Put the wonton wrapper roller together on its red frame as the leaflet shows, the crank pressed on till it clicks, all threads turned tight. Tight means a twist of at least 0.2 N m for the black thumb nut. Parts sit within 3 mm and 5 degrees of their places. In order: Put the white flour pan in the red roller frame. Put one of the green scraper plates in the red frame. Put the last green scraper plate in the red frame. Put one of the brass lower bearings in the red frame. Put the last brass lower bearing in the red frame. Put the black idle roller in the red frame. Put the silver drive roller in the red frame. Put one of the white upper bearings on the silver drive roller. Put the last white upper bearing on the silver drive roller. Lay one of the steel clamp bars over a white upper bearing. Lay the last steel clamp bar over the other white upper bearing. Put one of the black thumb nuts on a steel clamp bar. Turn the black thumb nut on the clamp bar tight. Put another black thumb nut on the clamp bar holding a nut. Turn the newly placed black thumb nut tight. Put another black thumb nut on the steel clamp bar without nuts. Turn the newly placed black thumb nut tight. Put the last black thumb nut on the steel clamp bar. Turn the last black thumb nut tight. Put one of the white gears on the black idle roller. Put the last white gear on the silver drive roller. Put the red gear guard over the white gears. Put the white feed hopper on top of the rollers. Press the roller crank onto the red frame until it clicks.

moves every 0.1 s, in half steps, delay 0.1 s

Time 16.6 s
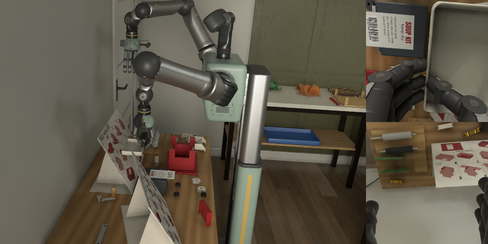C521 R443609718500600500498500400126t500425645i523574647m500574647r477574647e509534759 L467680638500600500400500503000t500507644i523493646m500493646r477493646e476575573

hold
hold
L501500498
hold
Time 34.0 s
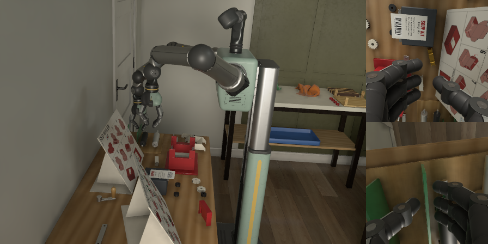C521 R449714777508600500599492494016t500482645i523516647m500516647r477516647e495602813 L475654639500600500400500503014t500517645i523485646m500485646r477485646e525568586

Rt500503500i500497500m500497500r500497500
Rt500505500i500495500m500495500r500495500
Ri500495500m500495500r500495500
Rt500505500i500495500m500495500r500495500
R502498501t500505500i500495500m500495500r500495500
Rt500505500i500495500m500495500r500495500
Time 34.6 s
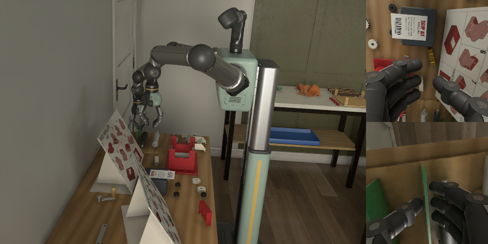C521 R449714777508600500599492494004t500488645i523510647m500510647r477510647e495602813 L475654639500600500400500503014t500517645i523485646m500485646r477485646e525568586

Rt500505500i500494500m500494500r500494500
Rt500505498i500497499m500497499r500497499
Rt500519490i500490495m500490495r500490495
Rt500531479i500484491m500484491r500484491
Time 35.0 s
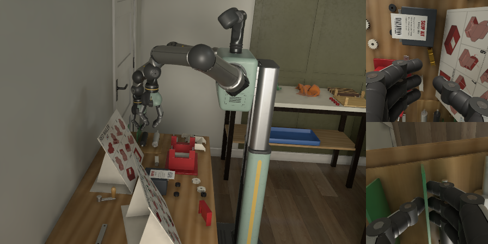C521 R449714777508600500599492494000t500490645i523507647m500507647r477507647e495602813 L475654639500600500400500503014t500517645i523485646m500485646r477485646e524568586

Rt500534474i500481489m500481489r500481489
Rt500534476i500481490m500481490r500480490
hold
Rm500480490
